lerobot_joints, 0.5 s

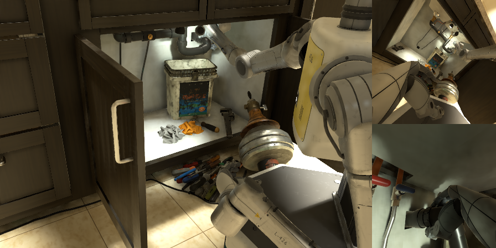R joints 32 50 40 52 -5 -60 133, 542 -973 412, 82 -47 -31, -56 -57 -60, 51, tips 13 15 134, 24 83 135, 5 82 136, -11 84 132. L joints -20 21 -31 135 75 -61 17, 232 -32 233, -57 -79 -24, -81 59 -2, 71, tips 11 -7 134, 25 -94 135, 6 -95 135, -11 -95 131. Torso joints 224. Base. Camera 255 788 820, 18 -87 -47, -97 -23 4
{"right_j1.pos": 32.3, "right_j2.pos": 49.9, "right_j3.pos": 39.7, "right_j4.pos": 52.1, "right_j5.pos": -4.9, "right_j6.pos": -60.0, "right_j7.pos": 132.5, "right_grip.pos": 49, "right_thumb_x.pos": 12.8, "right_thumb_y.pos": 15.2, "right_thumb_z.pos": 134.1, "right_index_x.pos": 24.3, "right_index_y.pos": 82.5, "right_index_z.pos": 135.4, "right_middle_x.pos": 5.4, "right_middle_y.pos": 82.4, "right_middle_z.pos": 136.1, "right_ring_x.pos": -10.5, "right_ring_y.pos": 83.6, "right_ring_z.pos": 131.5, "left_j1.pos": -19.7, "left_j2.pos": 21.1, "left_j3.pos": -31.0, "left_j4.pos": 135.3, "left_j5.pos": 75.4, "left_j6.pos": -61.0, "left_j7.pos": 17.4, "left_grip.pos": 69, "left_thumb_x.pos": 11.5, "left_thumb_y.pos": -6.9, "left_thumb_z.pos": 133.6, "left_index_x.pos": 25.4, "left_index_y.pos": -94.3, "left_index_z.pos": 135.0, "left_middle_x.pos": 6.2, "left_middle_y.pos": -94.7, "left_middle_z.pos": 135.2, "left_ring_x.pos": -11.2, "left_ring_y.pos": -95.0, "left_ring_z.pos": 131.4, "t1.pos": 224.2, "forward.pos": 0.0, "left.pos": 0.0, "turn_left.pos": 0.0}

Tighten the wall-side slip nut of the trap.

{"right_j1.pos": 27.4, "right_j2.pos": 49.1, "right_j3.pos": 26.1, "right_j4.pos": 48.8, "right_j5.pos": -28.9, "right_j6.pos": -52.4, "right_j7.pos": 139.5, "right_grip.pos": 64, "right_thumb_x.pos": 11.7, "right_thumb_y.pos": 8.9, "right_thumb_z.pos": 134.1, "right_index_x.pos": 24.3, "right_index_y.pos": 91.7, "right_index_z.pos": 135.4, "right_middle_x.pos": 6.5, "right_middle_y.pos": 92.9, "right_middle_z.pos": 134.9, "right_ring_x.pos": -11.1, "right_ring_y.pos": 91.9, "right_ring_z.pos": 131.5, "left_j1.pos": -19.7, "left_j2.pos": 21.1, "left_j3.pos": -31.0, "left_j4.pos": 135.3, "left_j5.pos": 75.4, "left_j6.pos": -61.0, "left_j7.pos": 17.5, "left_grip.pos": 69, "left_thumb_x.pos": 11.0, "left_thumb_y.pos": -7.1, "left_thumb_z.pos": 133.6, "left_index_x.pos": 25.4, "left_index_y.pos": -94.5, "left_index_z.pos": 135.0, "left_middle_x.pos": 6.2, "left_middle_y.pos": -94.6, "left_middle_z.pos": 135.2, "left_ring_x.pos": -11.2, "left_ring_y.pos": -95.1, "left_ring_z.pos": 131.4, "t1.pos": 224.1, "forward.pos": 0.1, "left.pos": 0.0, "turn_left.pos": 0.0}
